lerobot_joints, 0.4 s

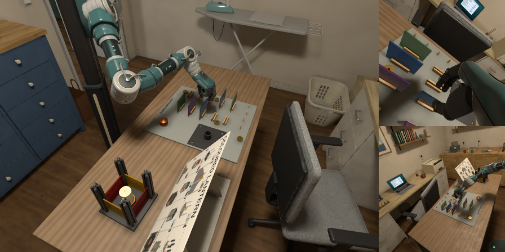R joints 24 58 -40 117 23 -84 76, 493 -286 114, 0 -1 -100, 85 -52 0, 24, tips 15 27 124, 24 67 125, 6 66 125, -10 40 66, -22 39 59. Torso joints 822. Base. Camera 289 -1145 769, 10 71 -70, 99 -13 2
{"j1.pos": 23.9, "j2.pos": 58.4, "j3.pos": -40.1, "j4.pos": 117.1, "j5.pos": 22.7, "j6.pos": -83.7, "j7.pos": 76.0, "grip.pos": 25, "thumb_x.pos": 15.2, "thumb_y.pos": 27.5, "thumb_z.pos": 124.1, "index_x.pos": 23.8, "index_y.pos": 66.6, "index_z.pos": 125.1, "middle_x.pos": 5.9, "middle_y.pos": 66.5, "middle_z.pos": 125.4, "ring_x.pos": -10.3, "ring_y.pos": 39.7, "ring_z.pos": 65.7, "little_x.pos": -21.7, "little_y.pos": 38.9, "little_z.pos": 59.2, "t1.pos": 821.9, "forward.pos": 0.0, "left.pos": 0.0, "turn_left.pos": 0.0}

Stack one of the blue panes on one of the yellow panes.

{"j1.pos": 23.3, "j2.pos": 58.6, "j3.pos": -40.3, "j4.pos": 116.8, "j5.pos": 22.4, "j6.pos": -82.6, "j7.pos": 76.4, "grip.pos": 25, "thumb_x.pos": 15.2, "thumb_y.pos": 27.6, "thumb_z.pos": 124.0, "index_x.pos": 23.9, "index_y.pos": 66.7, "index_z.pos": 125.1, "middle_x.pos": 5.4, "middle_y.pos": 66.3, "middle_z.pos": 124.8, "ring_x.pos": -10.4, "ring_y.pos": 39.7, "ring_z.pos": 65.9, "little_x.pos": -20.6, "little_y.pos": 39.4, "little_z.pos": 58.6, "t1.pos": 821.9, "forward.pos": -0.2, "left.pos": -0.2, "turn_left.pos": 0.0}
